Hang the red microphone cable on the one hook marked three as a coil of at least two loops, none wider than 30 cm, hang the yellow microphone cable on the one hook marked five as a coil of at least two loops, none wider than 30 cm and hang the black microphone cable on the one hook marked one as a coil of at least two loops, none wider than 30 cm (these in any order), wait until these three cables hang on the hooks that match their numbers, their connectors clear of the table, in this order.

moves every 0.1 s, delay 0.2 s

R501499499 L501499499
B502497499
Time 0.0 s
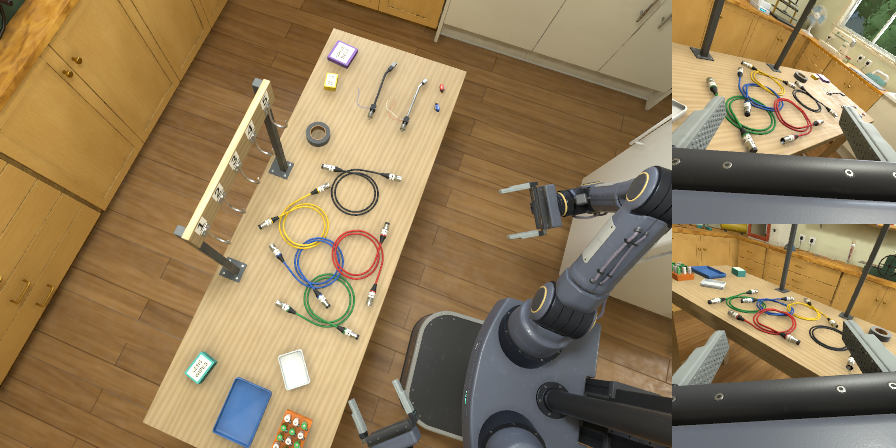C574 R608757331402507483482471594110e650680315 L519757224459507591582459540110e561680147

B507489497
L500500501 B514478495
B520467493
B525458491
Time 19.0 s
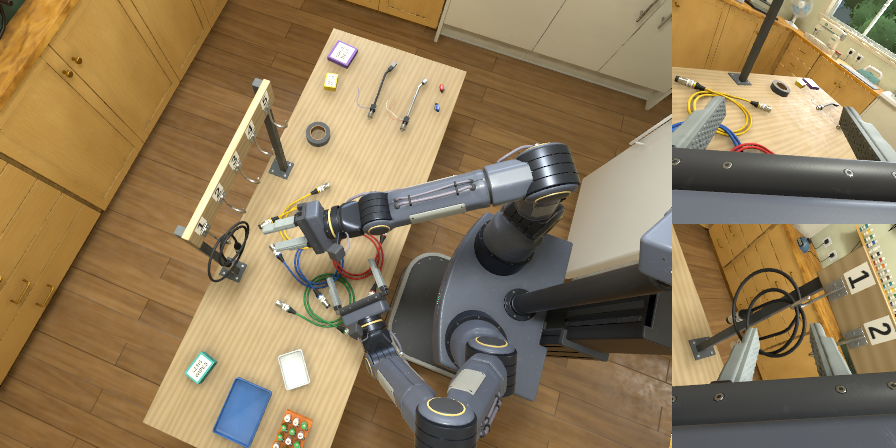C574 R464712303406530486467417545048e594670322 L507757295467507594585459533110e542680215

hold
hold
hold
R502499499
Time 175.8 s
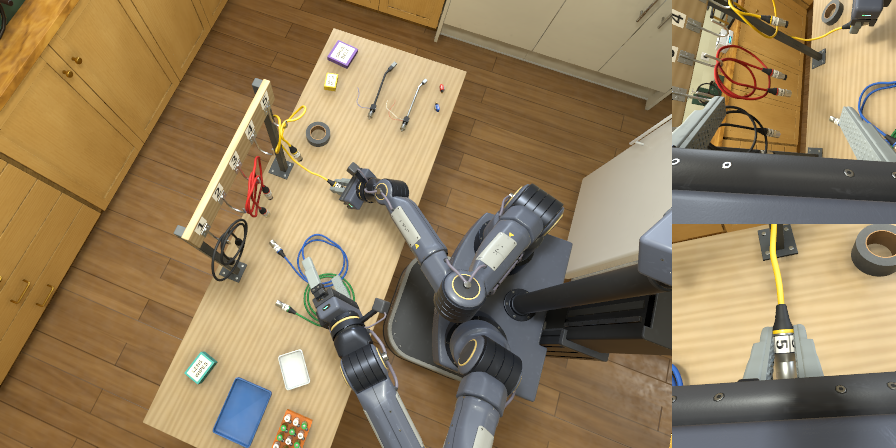C574 R497782361438569537553502585018e569720273 L490723289464539585550585482110e547714171

R496460484489517493500e508492498
R494458483486519492500
R493458483483520492500
R493457484480520492500
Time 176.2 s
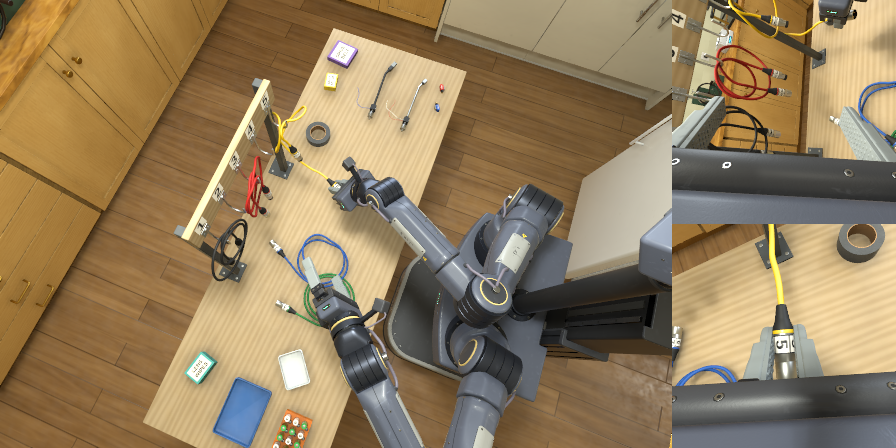C574 R496765353454580538572508569018e574715272 L490724289464539585550585482110e547714171

R494459487477518494500
R494459489474517497500
R494462492473515499500
R494464494472513500500
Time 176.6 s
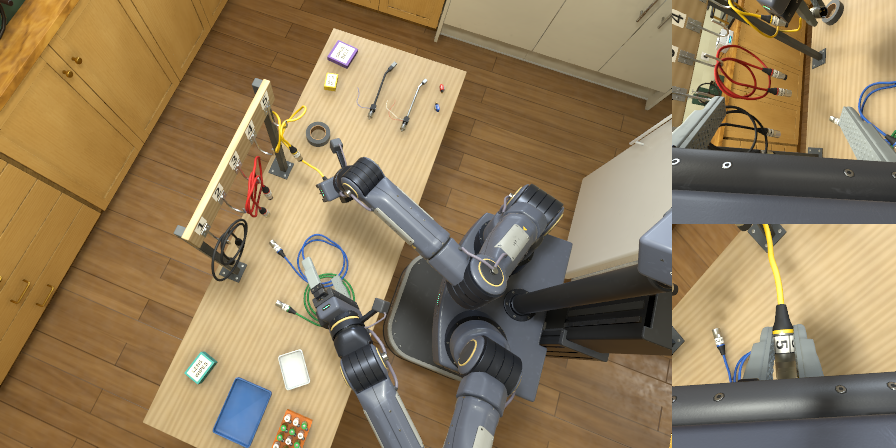C574 R493749348469592524587517547018e570708280 L490724289464539585550585482110e547714171

R494465495471513502500
R495465496471512504500
R495466498472511504500
R496466500472512504500
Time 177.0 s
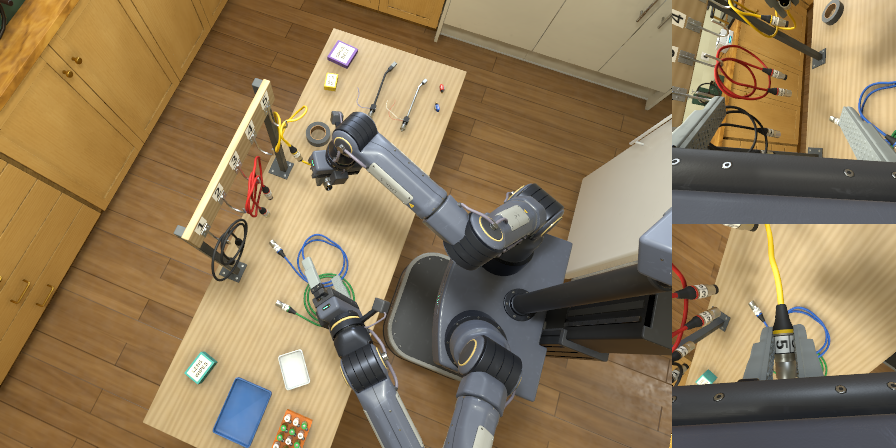C574 R490734345470595493593531518018e566696298 L490724289464539585550585482110e547714171

R497468502472511505500
R497468504472511506500
R498468508472511506500e504489529
R500470510472511507500e506490526
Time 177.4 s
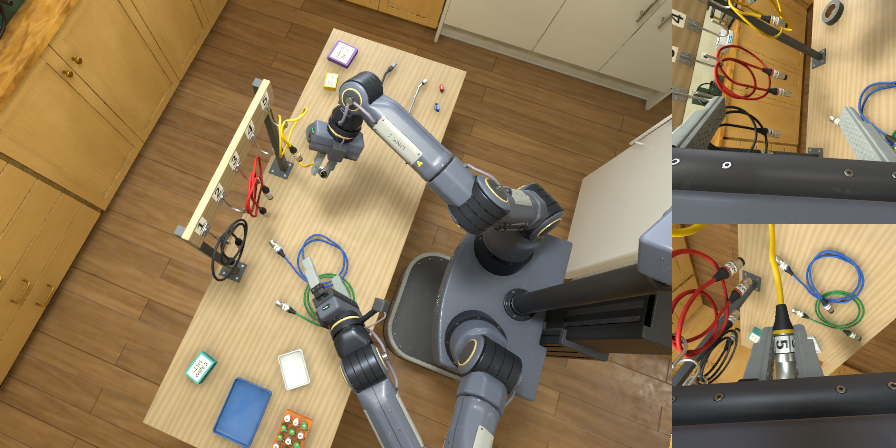C574 R488719345458581458591539484018e568687317 L490724289464539585550585482110e547714171

R501472512472511507500
R501473514472510507500
R502476515472510507500
R503479517472510507500
